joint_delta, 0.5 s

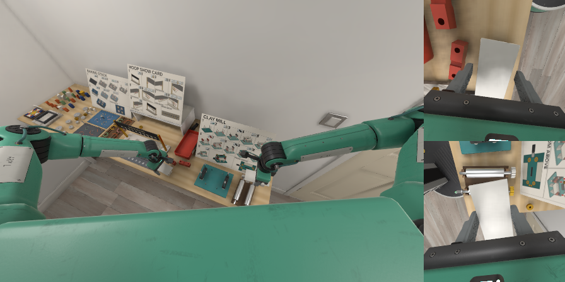R joints 83 54 -122 134 -121 67 18, 353 -229 214, 0 0 -100, 94 -35 0, 55. L joints 73 41 -124 92 -110 47 -58, 507 268 50, 0 -1 -100, -86 52 0, 74. Torso joints 909. Base. Camera 129 -5 839, 58 -4 -82, -6 -100 0

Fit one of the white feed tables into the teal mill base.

R500500500500500500500490 L499499500498502501498471 B500500500
